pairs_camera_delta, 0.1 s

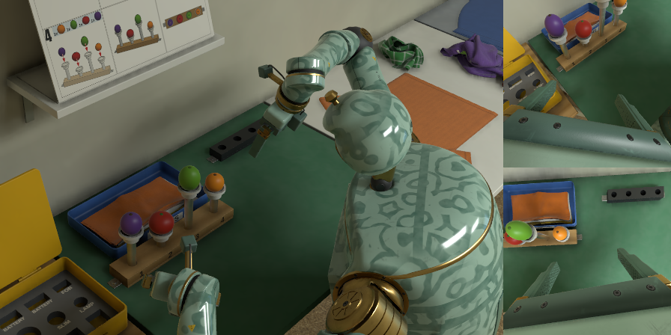R 38 -67 1634, -34 57 75, 54 -54 65, 108. L -141 229 1402, -23 10 97, 94 27 19, 110. Base. Camera 1172, 7 -79 -60

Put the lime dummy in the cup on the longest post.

done
